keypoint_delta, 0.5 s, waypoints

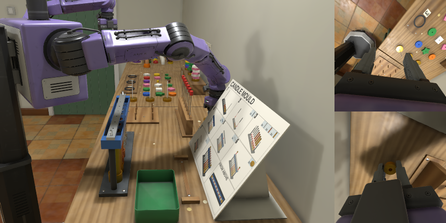R 213 454 1069, 0 100 0, -83 0 -56, 28. L -319 177 1523, 0 100 0, 85 0 53, 66. Base. Camera 498, 1 35 94, 100 -2 0

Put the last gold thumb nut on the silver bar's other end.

R460354500491500494509499506 L499500500 B500500500
